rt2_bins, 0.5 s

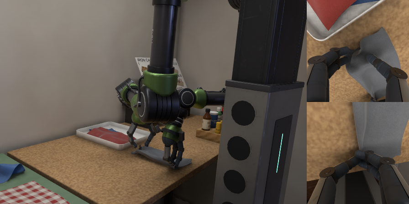R 167 30 830, 3 -19 -98, 15 -97 19, 0, tips 0 -3 141, 12 3 143, -12 6 145. L 365 11 841, 1 2 -100, -45 -90 -2, 35, tips 0 27 146, 12 -25 147, -12 -25 147. Base. Camera -419 752 1226, 69 -70 -19, -71 -71 6

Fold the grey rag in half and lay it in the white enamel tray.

0 128 128 128 128 128 128 254 128 128 128 128 128 128 128 128 128 129 127 118 128 128 121 187 128 128 128 128 129 128 128 129 128 128 128 128
